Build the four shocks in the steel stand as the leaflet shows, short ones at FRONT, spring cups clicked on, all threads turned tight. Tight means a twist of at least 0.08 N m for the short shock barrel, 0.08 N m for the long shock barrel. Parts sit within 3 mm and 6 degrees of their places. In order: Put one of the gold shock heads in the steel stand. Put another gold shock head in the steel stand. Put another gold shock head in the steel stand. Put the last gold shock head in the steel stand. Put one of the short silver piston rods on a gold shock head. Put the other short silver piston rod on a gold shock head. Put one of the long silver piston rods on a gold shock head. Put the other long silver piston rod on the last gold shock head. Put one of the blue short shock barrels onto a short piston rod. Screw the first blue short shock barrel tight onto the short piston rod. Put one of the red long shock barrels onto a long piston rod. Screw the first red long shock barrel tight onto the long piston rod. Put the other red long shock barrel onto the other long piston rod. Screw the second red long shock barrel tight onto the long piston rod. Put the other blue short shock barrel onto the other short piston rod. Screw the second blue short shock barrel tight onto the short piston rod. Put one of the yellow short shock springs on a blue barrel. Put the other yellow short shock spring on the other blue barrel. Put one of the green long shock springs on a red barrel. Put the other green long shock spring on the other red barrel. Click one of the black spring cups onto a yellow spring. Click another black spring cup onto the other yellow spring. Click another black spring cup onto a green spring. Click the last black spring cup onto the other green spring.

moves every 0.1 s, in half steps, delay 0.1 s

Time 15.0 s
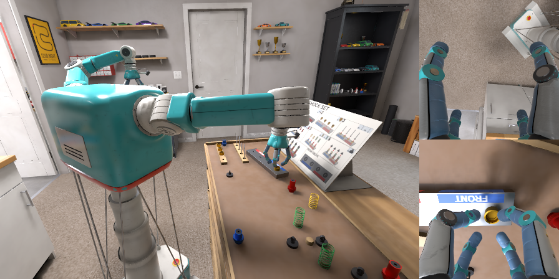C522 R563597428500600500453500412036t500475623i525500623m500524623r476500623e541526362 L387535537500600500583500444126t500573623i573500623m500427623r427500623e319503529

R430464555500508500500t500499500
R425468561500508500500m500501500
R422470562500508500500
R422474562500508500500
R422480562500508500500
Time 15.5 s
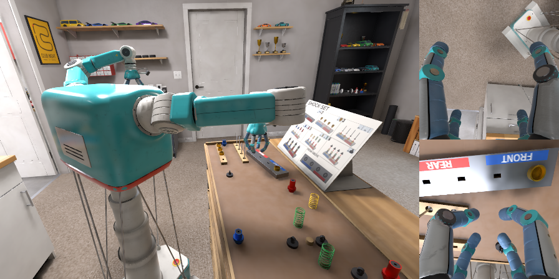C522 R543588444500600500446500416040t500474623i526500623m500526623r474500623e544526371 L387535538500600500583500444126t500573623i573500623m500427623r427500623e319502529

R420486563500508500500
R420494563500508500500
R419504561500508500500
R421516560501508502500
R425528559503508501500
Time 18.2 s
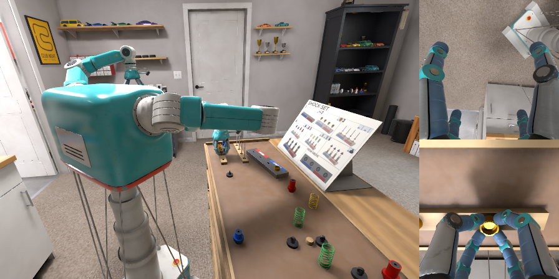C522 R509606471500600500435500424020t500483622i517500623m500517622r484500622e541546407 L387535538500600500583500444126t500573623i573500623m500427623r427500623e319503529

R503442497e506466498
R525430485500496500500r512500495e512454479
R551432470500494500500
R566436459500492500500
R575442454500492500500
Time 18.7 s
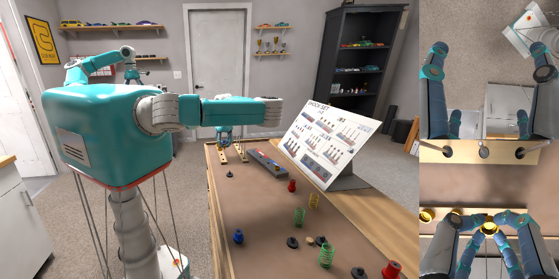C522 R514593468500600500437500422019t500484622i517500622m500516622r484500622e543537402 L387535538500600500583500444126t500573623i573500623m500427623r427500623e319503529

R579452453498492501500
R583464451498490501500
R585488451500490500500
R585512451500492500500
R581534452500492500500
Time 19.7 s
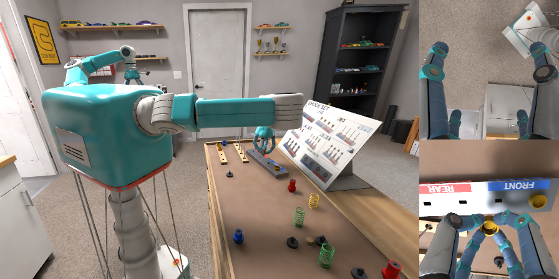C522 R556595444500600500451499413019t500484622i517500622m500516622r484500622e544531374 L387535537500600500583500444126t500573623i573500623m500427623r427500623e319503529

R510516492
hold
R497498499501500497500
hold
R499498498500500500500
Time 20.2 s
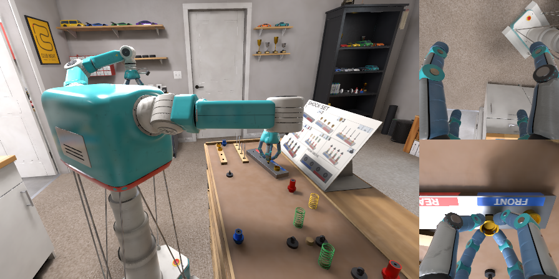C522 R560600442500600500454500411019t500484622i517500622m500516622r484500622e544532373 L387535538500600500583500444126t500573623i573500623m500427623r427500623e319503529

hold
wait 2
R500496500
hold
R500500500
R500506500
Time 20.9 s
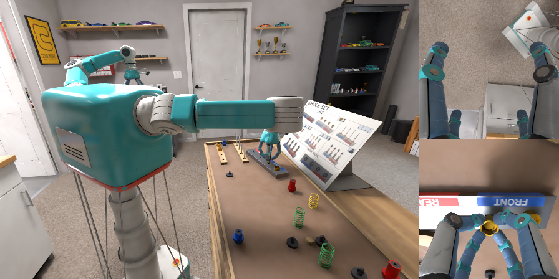C522 R560600442500600500454500411019t500484622i517500622m500516622r484500622e544532373 L387535538500600500583500444126t500573623i573500623m500427623r427500623e319503529

R499508498t500509496i487499494m500488495r512499494
R499508498
R499510498
R499510498
R500508500t500508496i488499494m500489495r511499494
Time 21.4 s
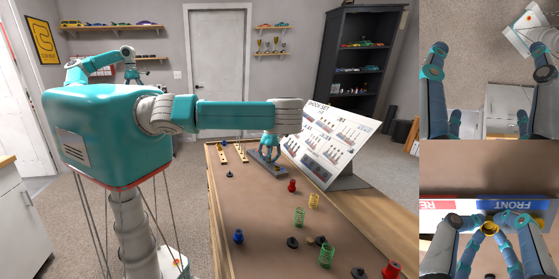C522 R560603442500600500454500411019t500484622i517500622m500516623r484500622e544534373 L387535538500600500583500444126t500573623i573500623m500427623r427500623e319503529

R500508500
Rt500507496i489499495r511499495
Ri490499495m500490495r510499495
Rt500508496i488499494m500488494r512499494
Ri487499494r512499494
Rt500506497i491499496m500492496r509499496
R499496498t500502499i497500499m500497499r503500499
Rt500499500i501500500m500501500r499500500
R499494498t500498500i502500500m500502500r498500500
R500490500t500497500i503500500m500503500r497500500
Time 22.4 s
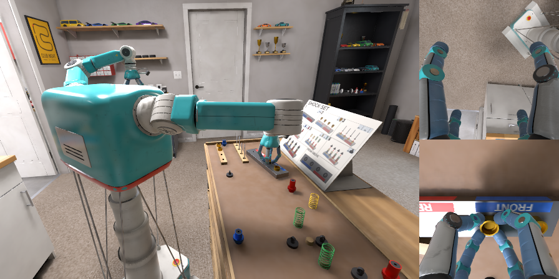C522 R560604442500600500454500411022t500482622i518500623m500518623r483500622e544534373 L387535538500600500583500444126t500573623i573500623m500427623r427500623e319503529

R500476500t500496500i504500500m500504500r496500500
R496462501t500494500i506500500m500507500r493500500
R480450515500502500500t500494500i506500500r493500500
R460444530500506500500t500496501r495500501
R444444546500508500500m500503501r497500501e504484532
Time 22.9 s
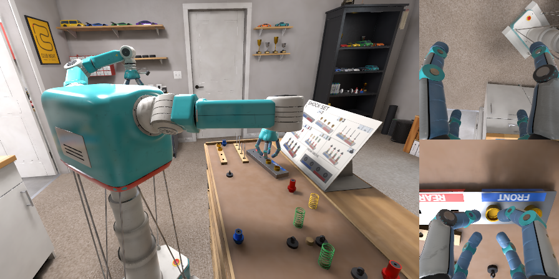C522 R558596444500600500453500412036t500475622i525500623m500525623r476500622e544532373 L387535537500600500583500444126t500573623i573500623m500427623r427500623e319503529

R435450553500510500500t500499501
R430464557500510500500
R425480559500508500500
R422490562500508500500
R422496562500508500500
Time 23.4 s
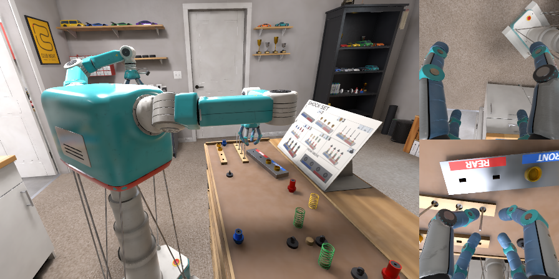C522 R539587459500600500446500416040t500474623i526500623m500527623r474500623e545531386 L387535537500600500583500444126t500573623i573500623m500427623r427500623e319502529

R422500562500508500500
R422504562500508500500
R423512561502508499500
R425522559502508499500
R430534555500510500500
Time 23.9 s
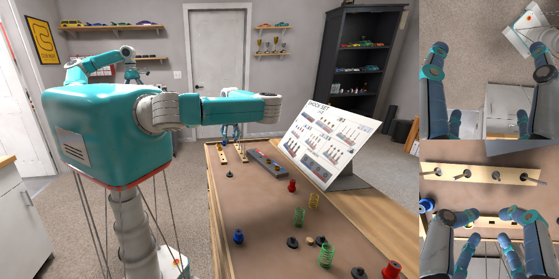C522 R519589476500600500439500421040t500474623i526500623m500527623r474500623e542536406 L387535538500600500583500444126t500573623i573500623m500427623r427500623e319502529

R438544548500508500500
R463552527
R487558506
R499548498
R499532498
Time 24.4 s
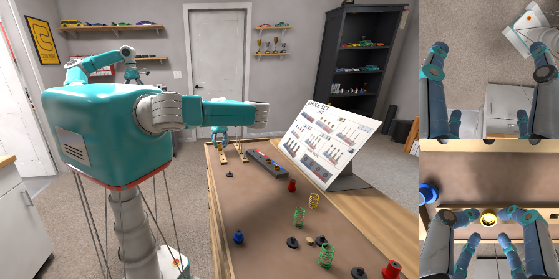C522 R508603484500600499436500423040t500474623i526500623m500527623r474500623e536544419 L387535538500600500583500444126t500573623i573500623m500427623r427500623e319502529

R497514499
hold
R499498498
hold
Rt500505500i497500500m500495500r504500500
Rt500506500i491500500m500494500r505500500
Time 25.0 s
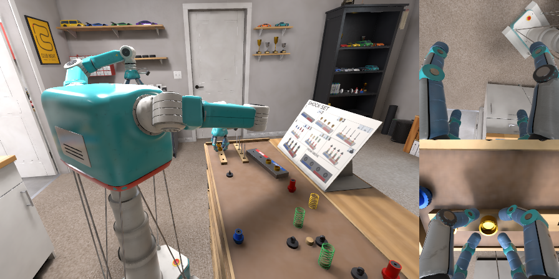C522 R508606484500600500436500423040t500474623i526500623m500527623r474500623e536547419 L387535538500600500583500444126t500573623i573500623m500427623r427500623e319502529

Rt500506500i496500501m500494500r505500500
Rt500506500i496500500m500494500r505500500
Ri496500500m500495500r505500500
Rt500503498i494500498m500495498r504500498
R500492500t500508496i487500495m500488494r511500495
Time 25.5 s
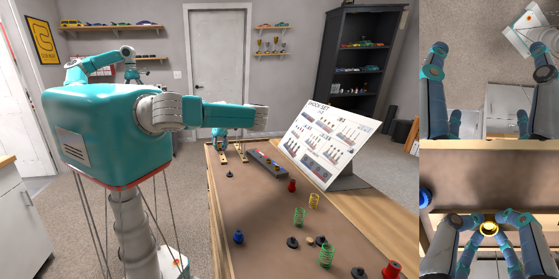C522 R508606484500600500436500423023t500482624i519500623m500519624r481500623e536547419 L387535538500600500583500444126t500573623i573500623m500427623r427500623e319502529

R500468500t500510495i485500493m500485492r514500493
R503442497t500511495i486500493m500485492r514500493
R524432484500498500500t500511495i486500493m500484492r515500493
R551436468500494500500i485500493
R566440459501492502500
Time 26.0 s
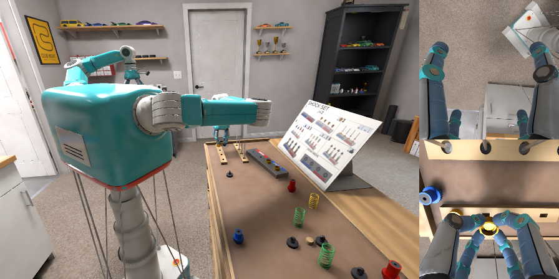C522 R512595482500600500437500423019t500484622i516500622m500517622r483500622e538541417 L387535538500600500583500444126t500573623i573500623m500427623r427500623e319502529

R572448457501492502500
R575454454498492501500t500510495i486500493m500485493r514500494
R577464453497492499500
R581482452500492500500t500509496i487500494m500487494r512500494
R583502451500492500500t500508496i488500494r512500494
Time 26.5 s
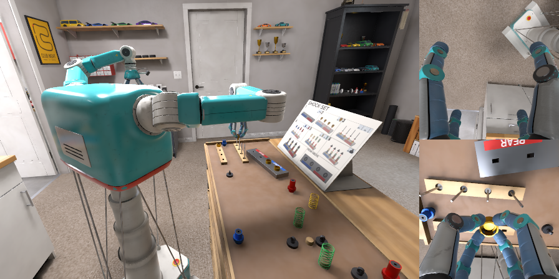C522 R532583471500600500443500418019t500484622i516500622m500517622r483500622e544533401 L387535538500600500583500444126t500573623i573500623m500427623r427500623e319502529

R581526452500492500500i489500495m500488495r511500495
R573542454500492500500t500508497m500489495r510500495
R563552460499492498500t500507497i490500495
R554554467499492498500r510500496
R537546477500492500500t500506497i491500496m500491496r509500496
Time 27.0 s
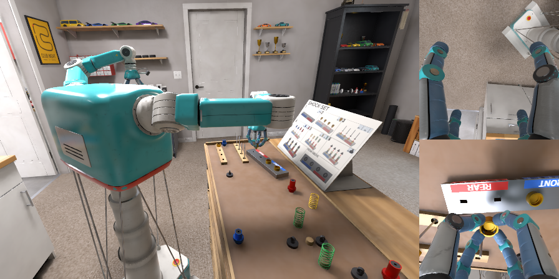C522 R552593459500600500449500414020t500484623i516500622m500517623r483500622e545534388 L387535538500600500583500444126t500573623i573500623m500427623r427500623e319502529

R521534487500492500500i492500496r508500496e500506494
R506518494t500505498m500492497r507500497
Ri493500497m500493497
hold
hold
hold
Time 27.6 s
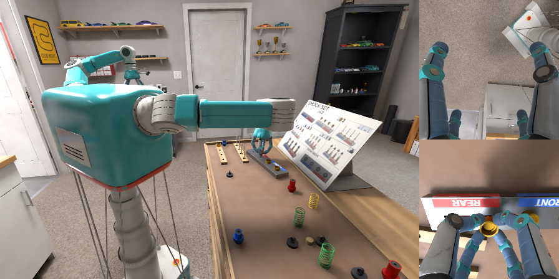C522 R556600457500600500453500412020t500484623i516500622m500517623r483500622e545536386 L387535538500600500583500444126t500573623i573500623m500427623r427500623e319503529

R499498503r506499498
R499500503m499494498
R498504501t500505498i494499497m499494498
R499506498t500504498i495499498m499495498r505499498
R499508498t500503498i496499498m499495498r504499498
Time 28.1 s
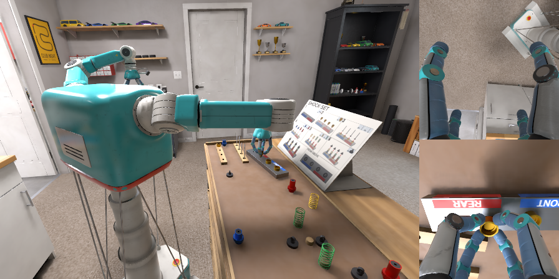C522 R556601457500600500453500412020t500484623i516500622m500517623r482500623e545536387 L387535538500600500583500444126t500573623i573500623m500427623r427500623e319503529

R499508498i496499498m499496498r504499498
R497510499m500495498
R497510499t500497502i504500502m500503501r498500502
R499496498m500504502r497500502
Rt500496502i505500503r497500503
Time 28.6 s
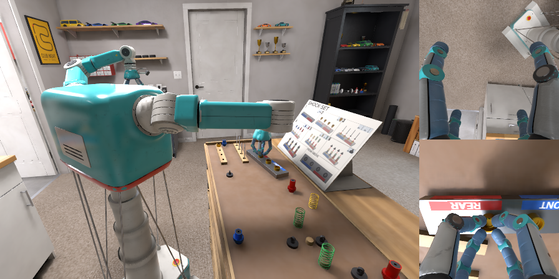C522 R556602457500600500453500412016t500485622i514500622m500514621r485500621e545537387 L387535537500600500583500444126t500573623i573500623m500427623r427500623e319503529

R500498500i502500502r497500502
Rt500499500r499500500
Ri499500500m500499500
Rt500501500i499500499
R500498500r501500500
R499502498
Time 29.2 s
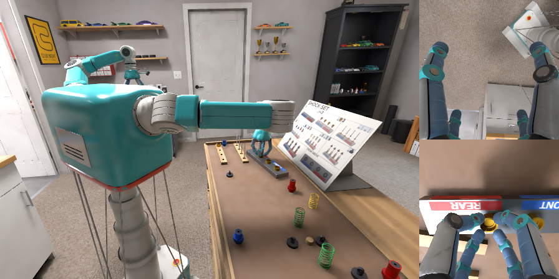C522 R556602457500600500453500412021t500483623i517500623m500517623r482500623e545537387 L387535538500600500583500444126t500573623i573500623m500427623r427500623e319503529

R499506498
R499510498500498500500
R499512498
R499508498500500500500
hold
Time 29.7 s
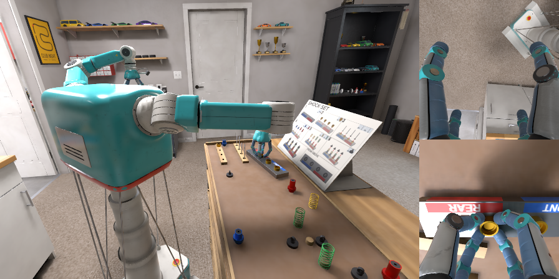C522 R556604457500600500454500411022t500483624i518500623m500518624r482500624e545538387 L387535538500600500583500444126t500573623i573500623m500427623r427500623e319503529

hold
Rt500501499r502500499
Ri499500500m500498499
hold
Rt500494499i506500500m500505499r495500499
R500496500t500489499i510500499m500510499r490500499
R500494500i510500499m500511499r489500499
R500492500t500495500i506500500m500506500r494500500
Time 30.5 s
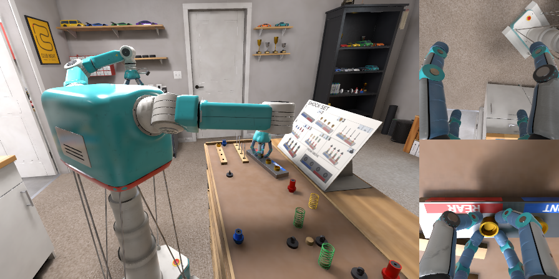C522 R556605457500600500453500412031t500477622i522500623m500521623r479500623e545538387 L387535538500600500583500444126t500573623i573500623m500427623r427500623e319503529

R499486498t500500501i502500501m500502501r498500501
R499474498
R493458504500502500500
R482444515500504500500
R466436526500506500500
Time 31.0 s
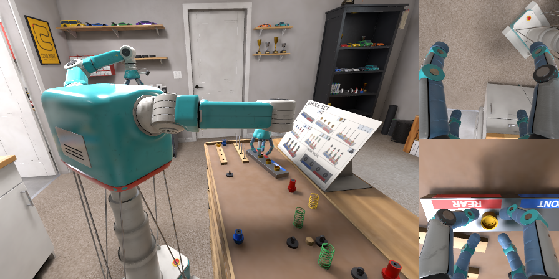C522 R555599457500600500453500412041t500473623i527500624m500527623r473500623e545536387 L387535537500600500583500444126t500573623i573500623m500427623r427500623e319503529

R450440540500508500500
R439452550500510500500
R430474557500508500500
R425490561500508500500
R425496561500508500500
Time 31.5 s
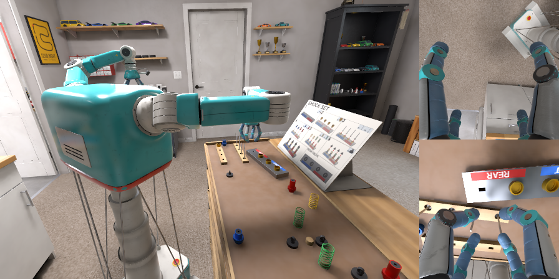C522 R542587469500600500447500415040t500473623i527500624m500527623r473500623e544533397 L387535538500600500583500444126t500573623i573500623m500427623r427500623e319503529

R423498561500508500500
R423500561500508500500
R427506560502508499500
R427516560502508499500
R429526558500508500500
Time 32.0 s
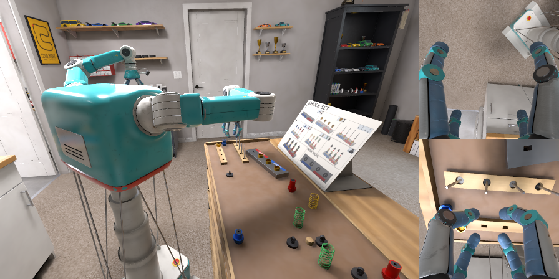C522 R522587486500600500441500420040t500473623i527500624m500527623r473500623e539536416 L387535538500600500583500444126t500573623i573500623m500427623r427500623e319503529

R433536552500508500500
R446546541502508499500
R472554522
R491556505
R499544498
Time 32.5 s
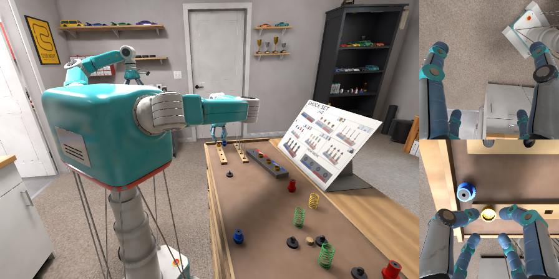C522 R507599498500600500435500424040t500473623i527500624m500527623r473500623e530543430 L387535538500600500583500444126t500573623i573500623m500427623r427500623e319503529

R501528497
hold
hold
hold
hold
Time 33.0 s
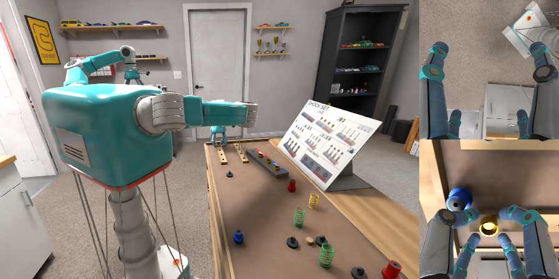C522 R507606498500600500435500424040t500473623i527500624m500527623r473500623e529546430 L387535538500600500583500444126t500573623i573500623m500427623r427500623e319503529

Rt500503500i496500500m500497500r503500500
Rt500505500i494500500m500495500r505500500
Rt500505500i494500500m500495500r505500500
Rt500505500i494500500m500494500r505500500
Rt500505500i494500500m500494500r505500500
Rt500501499i498500499m500498499r502500499
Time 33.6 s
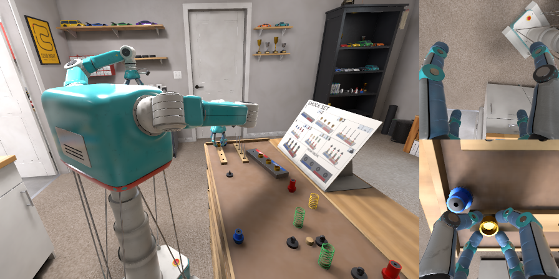C522 R507606498500600500435500424028t500480623i520500624m500521623r478500623e530546430 L387535538500600500583500444126t500573623i573500623m500427623r427500623e319503529

Rt500505498i491500496m500492497r508500497
Rt500501500i497500499m500498499r502500499
Rt500506498i491500497m500492497r508500497
Rt500510495i485500492m500485493r515500493
Rt500513493i481500489m500481490r519500490
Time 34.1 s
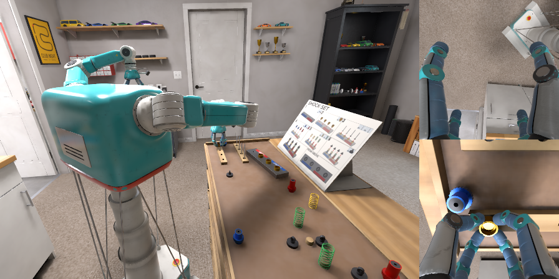C522 R507606498500600500435500424021t500483622i516500623m500517622r482500622e530546430 L387535538500600500583500444126t500573623i573500623m500427623r427500623e319503529

R497476499t500512494m500482491
R499448498i482500491r518500491
R519432487500498500500m500483491
R544434473500494500500
R561442463500492500500i482500490
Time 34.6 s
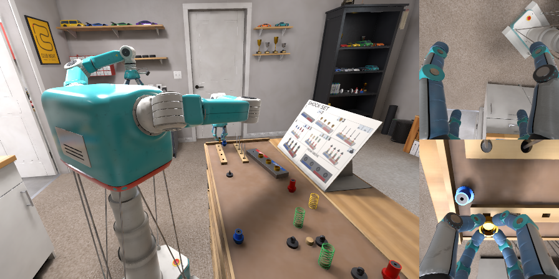C522 R510596496500600500436500423019t500484622i515500622m500516622r483500622e531542429 L387535538500600500583500444126t500573623i573500623m500427623r427500623e319503529

R570448456498492501500
R573452454498492501500
R573458454500490500500
R577474453500490500500
R580494450500492500500
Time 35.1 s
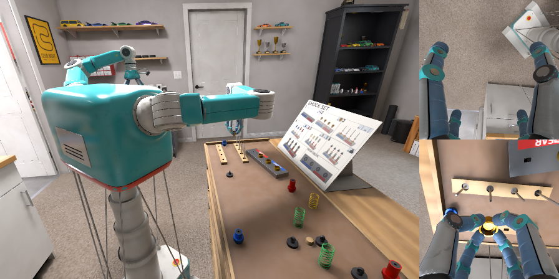C522 R529583485500600500443500418019t500484622i515500622m500516622r483500622e539534415 L387535538500600500583500444126t500573623i573500623m500427623r427500623e319503529

R578518451500492500500
R575534454500492500500
R561548463500492500500
R546558472500492500500
R526554483499492498500
